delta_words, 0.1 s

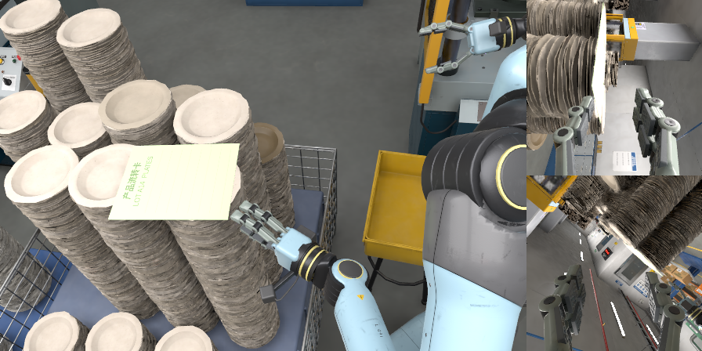R 283 659 849, -98 21 5, 12 72 -69, 70. L -132 720 473, -78 -1 62, 1 -100 0, 48. Camera 1944, -10 78 62, 99 13 0

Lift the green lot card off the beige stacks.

R right 0 close 1 L left 13 down 25 away 13
